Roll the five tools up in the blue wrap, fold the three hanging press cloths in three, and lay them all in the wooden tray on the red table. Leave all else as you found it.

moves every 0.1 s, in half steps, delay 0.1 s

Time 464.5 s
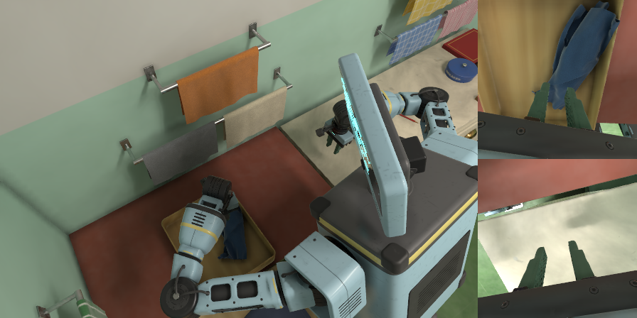C556 R588785452499600500447499585034e665730460 L480773370499600500594501535022e461725295

L499500510506500501500
L498502520512500505520
L499504532519500506500
L497504540523500508521
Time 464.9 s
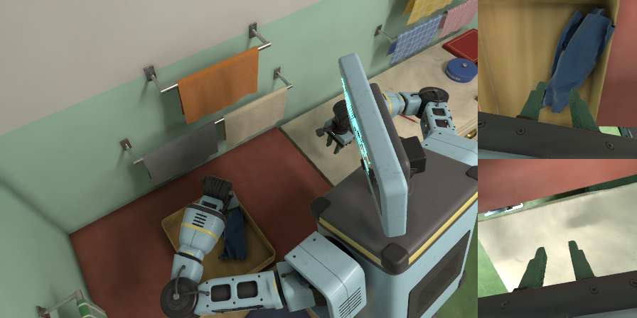C556 R588785452499600500447499585034e665730460 L480774373497600507594500535047e461726295

L496502545525500510500
L498502544527500510521
L498504544527500510500
L496504543525500510511
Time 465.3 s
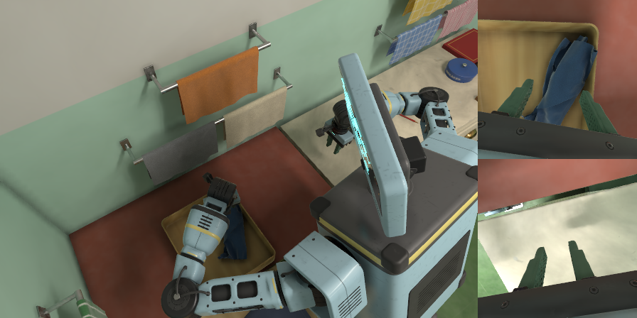C556 R588785452499600500447499585034e665730460 L480774382492597523594500535079e462727295

L497504532519502508500
L498502522512500505500
L499500510508500501500
L500500502
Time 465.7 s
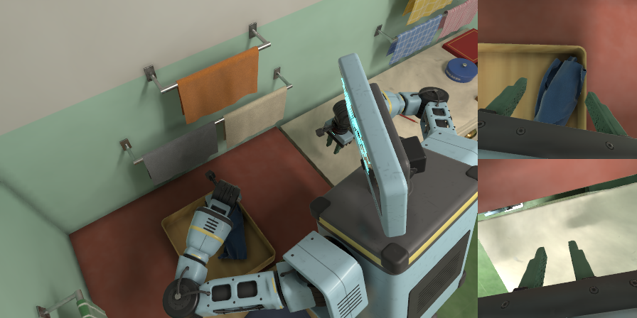C556 R588785452499600500447499585034e665730460 L479775390486592538594500534090e462730295

hold
hold
L503502492492502499503
L507504483484506495508
